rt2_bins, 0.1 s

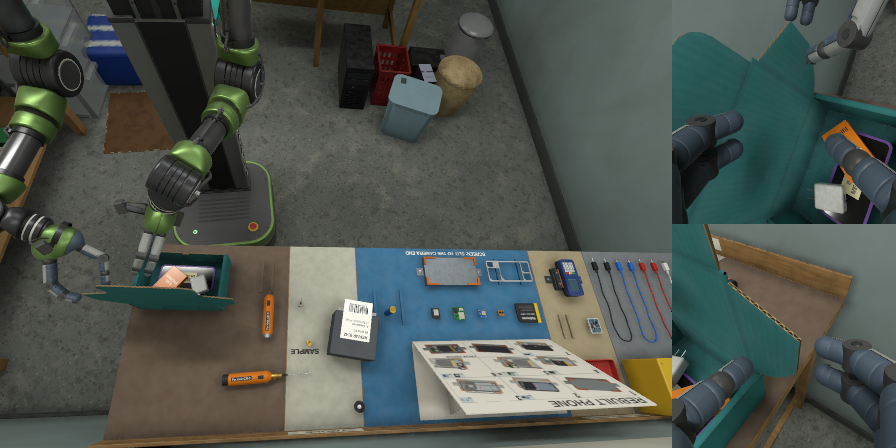R 582 -174 163, 78 38 -50, 47 -88 7, 45, tips 0 -32 146, 12 30 146, -12 30 146. L 547 -43 210, 60 -47 -65, -78 -15 -61, 60, tips 0 39 145, 12 -38 147, -12 -38 147. Base. Camera 819 251 958, -38 17 -91, 15 98 12

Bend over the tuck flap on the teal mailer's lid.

0 128 128 128 128 128 128 164 128 128 128 128 128 128 128 128 128 132 130 138 130 118 119 133 128 128 128 128 128 128 128 128 128 128 128 128
